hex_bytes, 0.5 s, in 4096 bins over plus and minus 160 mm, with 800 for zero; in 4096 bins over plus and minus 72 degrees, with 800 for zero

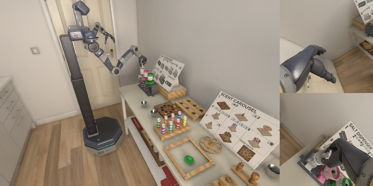R 9 536 1513, 0 100 0, 78 0 63, 9, tips 15 29 125, 15 62 126, 7 45 63, -10 43 56, -22 42 51. L -395 338 1849, 0 100 0, -92 0 -40, 96, tips 15 12 123, 21 -106 124, 4 -106 125, -13 -107 122, -28 -104 102. Base. Camera 803, -2 51 86, 100 4 0

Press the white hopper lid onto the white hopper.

7FF7FD82A7EE7FD804FFF8008008008008008008008008008008008007FC80080C800800800800800800000800800800800800800800800800800800800800800800800800800
